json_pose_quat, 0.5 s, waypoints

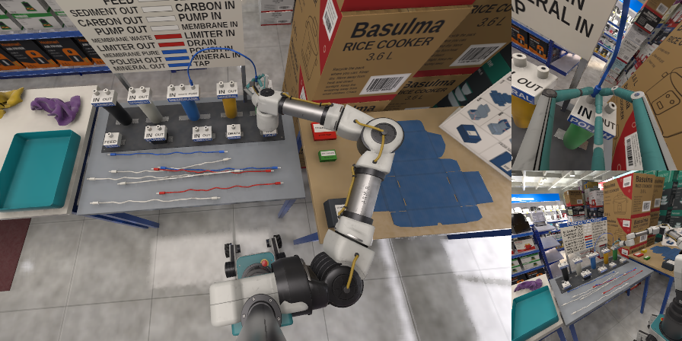R 865 -135 996, 94 -3 -33, -4 -100 -3, 5, tips 0 -13 198, 6 6 197, -1 6 195. Base. Camera 155 -14 1737, 36 -6 -93, -16 -99 0
{"arm": {"position": [0.865, -0.135, 0.996], "rotation": [0.001, 0.816, -0.025, 0.577], "gripper": 0.005, "thumb": [0.000, -0.013, 0.198], "index": [0.006, 0.006, 0.197], "middle": [-0.001, 0.006, 0.195]}, "base": [0.000, 0.000, 0.000]}

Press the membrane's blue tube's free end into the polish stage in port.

{"arm": {"position": [0.865, -0.138, 0.997], "rotation": [0.003, 0.821, -0.024, 0.571], "gripper": 0.054, "thumb": [0.000, 0.025, 0.180], "index": [-0.034, -0.019, 0.171], "middle": [0.031, -0.018, 0.173]}}
